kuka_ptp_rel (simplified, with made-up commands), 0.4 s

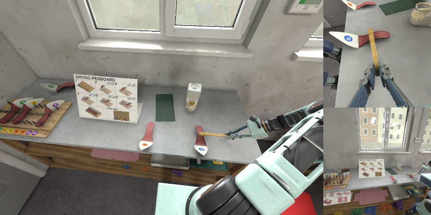R joints 53 65 9 81 25 67 24, 434 -219 52, 6 68 -73, 100 1 9, 13. Torso joints 409. Base. Head 6 49. Camera -3 144 763, 66 7 -75, 10 -99 0

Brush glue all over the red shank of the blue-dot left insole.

PTP_REL {A1 -3.09, A2 0.94, A3 -0.99, A4 -3.36, A5 -0.82, A6 2.49, A7 5.13}
GRIP(9.2)
